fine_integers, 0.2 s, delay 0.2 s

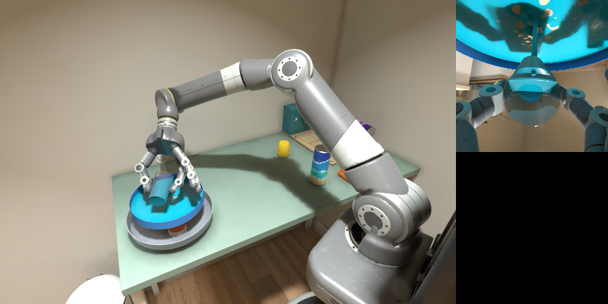R 552 293 170, -54 58 -61, -73 -68 0, 47, tips 0 -38 176, 30 100 174, 0 33 178, -30 100 173. Base. Camera 3 535 614, 63 -58 -52, -70 -71 -5
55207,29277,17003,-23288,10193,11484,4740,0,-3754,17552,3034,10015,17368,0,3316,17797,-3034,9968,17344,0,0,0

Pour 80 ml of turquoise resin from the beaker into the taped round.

55262,29257,16910,-22464,9816,12506,3244,0,-3314,17468,3034,10059,17360,0,2693,17631,-3034,9977,17337,8,0,4
